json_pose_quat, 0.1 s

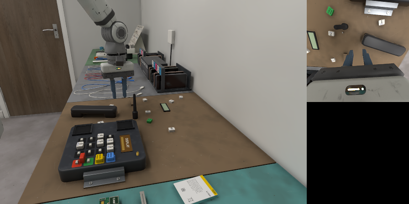R 548 168 72, 0 0 -100, -100 7 0, 28. Base. Camera 370 -506 339, 39 83 -40, 90 -43 0
{"arm": {"position": [0.548, 0.168, 0.072], "rotation": [0.001, 0.682, -0.732, 0.001], "gripper": 0.028}, "base": [0.000, 0.000, 0.000]}

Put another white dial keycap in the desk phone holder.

{"arm": {"position": [0.603, 0.194, 0.066], "rotation": [-0.005, 0.694, -0.720, 0.001]}}
